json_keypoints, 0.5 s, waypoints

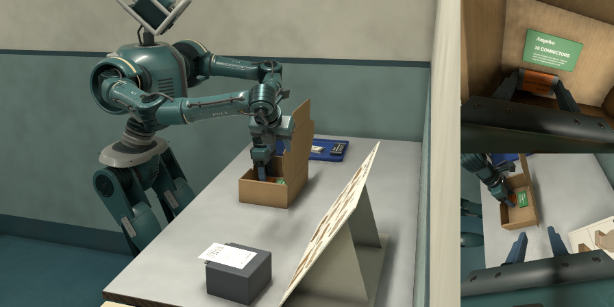R 601 -227 235, -5 64 -77, 100 8 0, 41. L 455 25 17, 11 0 -99, 9 -100 1, 69. Base. Camera 1123 -1504 699, -44 83 -33, 89 46 -3
{"right": {"points": [606.9, -303.0, 327.2, 570.5, -229.0, 234.9, 630.8, -224.1, 235.0]}, "left": {"points": [442.7, 25.1, 136.8, 459.2, -19.4, 18.0, 451.6, 69.0, 16.9]}, "base": [0.0, 0.0, 0.000]}

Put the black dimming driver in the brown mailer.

{"right": {"points": [607.2, -303.3, 326.8, 570.8, -229.2, 234.6, 631.1, -224.3, 234.6]}, "left": {"points": [443.0, 24.5, 136.4, 460.0, -27.0, 17.5, 451.0, 76.4, 16.7]}, "base": [0.1, 0.0, 0.000]}
